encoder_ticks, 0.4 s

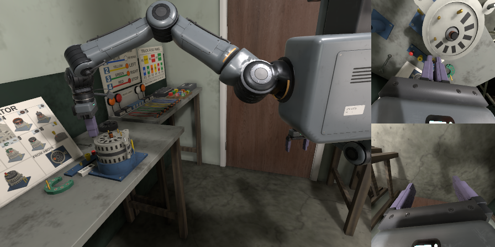R joints 8 -1 -6 91 2 -99 4, 480 -204 645, 0 0 -100, 0 100 0, 94. L joints -35 137 -86 75 52 47 -125, 174 802 987, 0 0 -100, -99 -13 0, 9. Torso joints 317. Base. Camera -547 474 1288, 92 -3 -38, -6 -100 -7
2143,2041,1978,3078,2071,923,2096,94,1646,3612,1073,2901,2642,2583,625,9,317,0,0,2048

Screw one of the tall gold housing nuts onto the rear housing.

2143,2041,1978,3078,2071,923,2096,94,1646,3611,1073,2900,2642,2583,625,24,317,0,0,2048
